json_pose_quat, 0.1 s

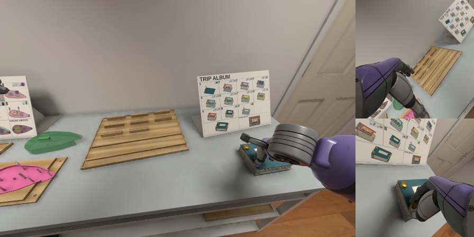R 502 -230 60, 1 0 -100, 87 -49 1, 15, tips 16 33 124, 24 61 126, 6 64 126, -10 43 56. L 290 380 362, 0 0 -100, -100 0 0, 96, tips 15 12 123, 21 -106 124, 4 -106 125, -13 -107 122. Base. Head 9 36. Camera 189 14 451, 79 13 -59, 16 -99 0
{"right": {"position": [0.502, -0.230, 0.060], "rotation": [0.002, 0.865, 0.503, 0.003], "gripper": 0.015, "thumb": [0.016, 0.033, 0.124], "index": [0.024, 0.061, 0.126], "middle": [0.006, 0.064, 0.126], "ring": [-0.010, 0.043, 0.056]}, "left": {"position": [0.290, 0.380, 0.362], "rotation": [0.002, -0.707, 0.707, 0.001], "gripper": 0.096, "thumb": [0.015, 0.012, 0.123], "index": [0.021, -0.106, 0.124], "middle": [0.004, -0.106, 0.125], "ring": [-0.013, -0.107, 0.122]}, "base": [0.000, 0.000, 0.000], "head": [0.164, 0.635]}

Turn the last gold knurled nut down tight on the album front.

{"right": {"rotation": [0.002, 0.854, 0.520, -0.002], "gripper": 0.016, "thumb": [0.016, 0.032, 0.124], "index": [0.024, 0.062, 0.125], "middle": [0.006, 0.065, 0.126], "ring": [-0.010, 0.043, 0.057]}, "head": [0.163, 0.635]}
